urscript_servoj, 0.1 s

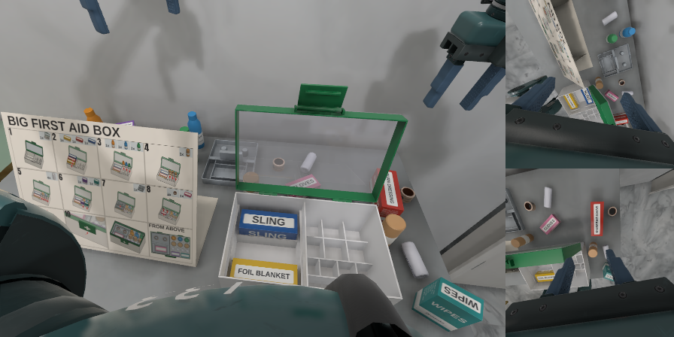R joints 125 21 -126 68 -50 82 16, 556 -150 334, 1 6 -100, 32 -95 -5, 53. L joints 151 49 -132 87 -55 101 -82, 431 333 445, 0 1 -100, 94 -34 0, 110. Torso joints 426. Base. Head 21 47. Camera 103 28 554, 64 24 -73, 36 -93 0
servoj([2.1736, 0.3603, -2.1929, 1.1923, -0.8672, 1.4273, 0.2865]) # right
rq_move(132) # right
servoj([2.6439, 0.8515, -2.3088, 1.5268, -0.9576, 1.7685, -1.4364]) # left
rq_move(0) # left
set_torso([0.426])
set_base([0.000, 0.000, 0.0000])
set_head([0.3655, 0.8220])

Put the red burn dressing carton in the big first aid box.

servoj([2.0586, 0.2987, -2.1831, 1.0343, -0.9442, 1.4504, 0.3925]) # right
servoj([2.6436, 0.8523, -2.3089, 1.5289, -0.9573, 1.7674, -1.4351]) # left
set_base([0.000, 0.000, -0.0003])
